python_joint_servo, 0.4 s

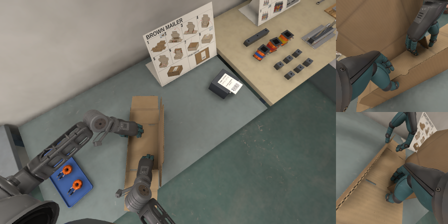R joints -11 4 -70 92 140 63 -124, 199 138 797, 1 -2 -100, 93 37 0, 46, tips 15 22 124, 21 84 125, 4 81 125, -12 85 122. L joints -30 32 0 116 56 -61 -58, 303 264 851, -1 4 -100, -47 88 4, 38, tips 17 -22 124, 21 -75 125, 4 -74 125, -13 -75 122. Torso joints 500. Base. Head 26 69. Camera 211 25 1639, 33 16 -93, 44 -90 0
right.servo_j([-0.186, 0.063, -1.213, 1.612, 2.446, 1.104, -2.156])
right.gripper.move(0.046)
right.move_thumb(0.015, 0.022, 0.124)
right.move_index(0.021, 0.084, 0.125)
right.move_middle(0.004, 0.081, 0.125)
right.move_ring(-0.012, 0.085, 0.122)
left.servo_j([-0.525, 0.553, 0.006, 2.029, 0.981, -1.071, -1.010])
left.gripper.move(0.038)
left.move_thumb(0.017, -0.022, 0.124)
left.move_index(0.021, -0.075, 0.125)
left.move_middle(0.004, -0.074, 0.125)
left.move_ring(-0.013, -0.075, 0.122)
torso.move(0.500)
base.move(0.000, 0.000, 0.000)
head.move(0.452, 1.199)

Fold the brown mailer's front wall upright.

right.servo_j([-0.188, 0.063, -1.210, 1.592, 2.460, 1.108, -2.161])
right.gripper.move(0.054)
right.move_thumb(0.015, 0.013, 0.125)
right.move_index(0.021, 0.081, 0.125)
right.move_middle(0.004, 0.083, 0.125)
left.servo_j([-0.460, 0.524, -0.071, 1.989, 0.906, -1.077, -0.967])
left.gripper.move(0.034)
left.move_thumb(0.015, -0.025, 0.124)
